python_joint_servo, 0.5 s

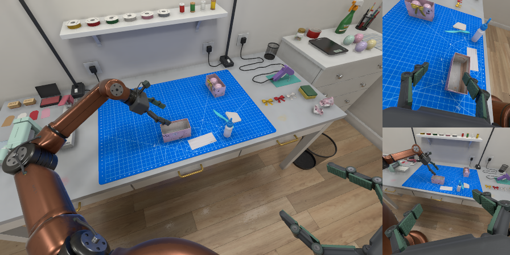R joints 64 65 14 131 -78 89 4, 443 -132 1113, 50 70 -50, 86 -43 26, 138. L joints 34 82 -10 88 -73 67 -39, 676 400 866, 47 -46 -75, -71 -70 -1, 102. Torso joints 200. Camera 222 33 1488, 55 27 -79, 44 -90 0
right.servo_j([1.115, 1.134, 0.250, 2.286, -1.361, 1.549, 0.078])
right.gripper.move(0.138)
left.servo_j([0.600, 1.430, -0.169, 1.529, -1.269, 1.166, -0.684])
left.gripper.move(0.102)
torso.move(0.200)

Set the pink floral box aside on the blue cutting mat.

right.servo_j([1.117, 1.135, 0.249, 2.287, -1.361, 1.550, 0.080])
left.servo_j([0.382, 1.494, -0.025, 1.704, -1.227, 1.098, -0.648])
